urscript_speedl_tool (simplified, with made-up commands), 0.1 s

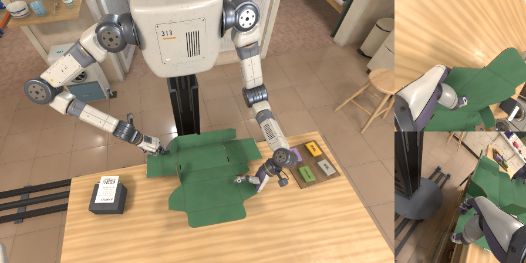R -257 950 542, -14 99 -2, 98 14 11, 58, tips 15 11 125, 24 84 125, 6 83 125, -10 40 66, -21 39 60. L 130 878 329, -97 24 2, -21 -89 41, 30, tips 15 -24 124, 21 -70 125, 4 -69 125, -12 -70 122, -28 -70 109. Base. Camera 1762, -3 82 56, 100 4 0

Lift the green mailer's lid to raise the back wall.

right: speedl(in_tool([0.000, 0.000, 0.000, 0.00, 0.00, 0.00]), a=5)
right: rq_move(97)
right: set_thumb([0.000, 0.000, 0.000])
right: set_index([0.000, 0.000, 0.000])
right: set_middle([0.000, 0.000, 0.000])
right: set_ring([0.000, 0.000, 0.000])
right: set_little([0.000, 0.000, 0.000])
left: speedl(in_tool([0.000, 0.000, 0.000, 0.00, 0.00, 0.00]), a=5)
left: rq_move(193)
left: set_thumb([0.001, -0.010, 0.008])
left: set_index([0.000, 0.013, 0.000])
left: set_middle([0.000, 0.020, 0.000])
left: set_ring([0.000, 0.017, 0.000])
left: set_little([0.000, 0.019, 0.000])
set_base([0.000, 0.000, 0.00])
